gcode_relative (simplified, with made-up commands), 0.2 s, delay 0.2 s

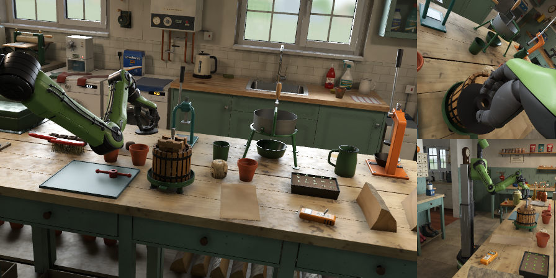R 546 -468 253, -7 -9 -99, 57 -82 4, 27, tips 15 26 124, 24 68 125, 6 68 125, -10 43 55. Base. Camera -1048 -606 766, 94 -7 -33, -5 -100 7

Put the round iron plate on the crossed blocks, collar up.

G91 G1 X3.9 Y-40.5 Z16.8 A2.0 B-1.7 C-7.4 S12.1
M100 (middle) -0.8 0.6 1.2
